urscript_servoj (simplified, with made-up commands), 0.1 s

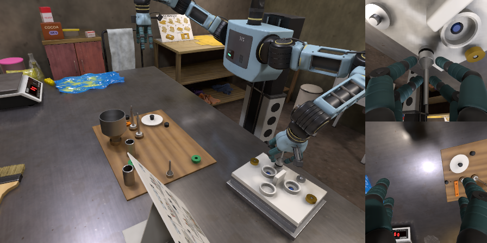R joints 123 30 -107 74 -63 99 132, 525 -169 334, 0 0 -100, 0 100 0, 112, tips 19 -66 131, 19 66 131, -19 66 131, -19 -66 131. L joints 80 119 -95 109 -71 89 -39, 207 489 100, -18 -37 -91, 90 -44 0, 28, tips 19 22 130, 19 -22 131, -19 -13 130, -19 13 130. Torso joints 677. Base. Camera 727 911 578, -30 -79 -53, -94 34 4
right: servoj([2.1517, 0.5244, -1.8620, 1.2878, -1.0979, 1.7266, 2.2981])
right: rq_move(0)
right: set_thumb([0.019, -0.066, 0.131])
right: set_index([0.019, 0.066, 0.131])
right: set_middle([-0.019, 0.066, 0.131])
right: set_ring([-0.019, -0.066, 0.131])
left: servoj([1.3898, 2.0855, -1.6654, 1.9095, -1.2352, 1.5603, -0.6871])
left: rq_move(192)
left: set_thumb([0.019, 0.022, 0.130])
left: set_index([0.019, -0.022, 0.131])
left: set_middle([-0.019, -0.013, 0.130])
left: set_ring([-0.019, 0.013, 0.130])
set_torso([0.677])
set_base([0.000, 0.000, 0.0000])

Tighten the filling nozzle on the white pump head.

left: servoj([1.3852, 2.0812, -1.6578, 1.9218, -1.2556, 1.5677, -0.7223])
left: rq_move(197)
left: set_thumb([0.019, 0.021, 0.130])
left: set_middle([-0.019, -0.020, 0.131])
left: set_ring([-0.019, 0.020, 0.131])
set_base([0.000, 0.000, 0.0006])
